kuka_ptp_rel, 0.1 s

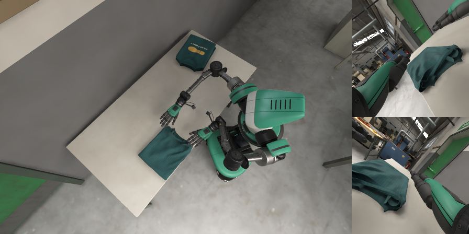R joints 60 76 -55 110 85 -25 -6, 587 -241 899, 37 25 -89, 75 49 45, 30, tips 56 104 74, 27 143 97, 5 154 102, -17 145 97, -40 122 85. L joints 121 0 -113 116 50 -105 133, 452 -54 897, 44 12 -89, -86 -25 -45, 30, tips 55 -104 74, 27 -144 97, 4 -153 102, -17 -145 97, -40 -123 85. Torso joints 181. Base. Camera 718 290 2248, -12 -38 -92, -96 29 0

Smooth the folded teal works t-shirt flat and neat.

R: PTP_REL {A1 1.59, A2 0.06, A3 -2.90, A4 0.55, A5 -4.97, A6 0.95, A7 5.14}
R: GRIP(29.6)
L: PTP_REL {A1 0.14, A2 0.68, A3 -1.74, A4 1.48, A5 -2.79, A6 2.24, A7 -0.21}
